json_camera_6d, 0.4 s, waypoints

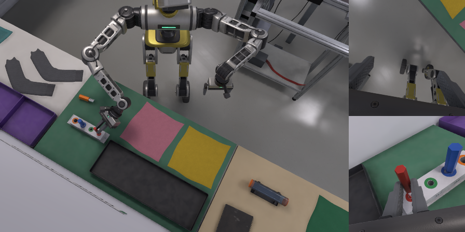R -403 73 1351, -71 66 25, -60 -75 28, 15. L 217 -123 1334, -4 37 93, -100 0 -5, 110. Base. Camera 1382, 4 -37 -93
{"right": {"position": [-0.403, 0.073, 1.351], "rotation": [-0.370, -0.045, -0.928, -0.603, -0.748, 0.277], "gripper": 0.015}, "left": {"position": [0.217, -0.123, 1.334], "rotation": [0.021, 0.931, -0.366, -0.999, 0.005, -0.046], "gripper": 0.110}, "base": [0.000, 0.000, 0.000]}

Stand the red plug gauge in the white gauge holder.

{"right": {"position": [-0.404, 0.076, 1.362], "rotation": [-0.363, -0.041, -0.931, -0.603, -0.751, 0.268], "gripper": 0.000}, "left": {"position": [0.217, -0.123, 1.334], "rotation": [0.021, 0.931, -0.365, -0.999, 0.005, -0.045], "gripper": 0.110}, "base": [0.000, 0.000, 0.000]}
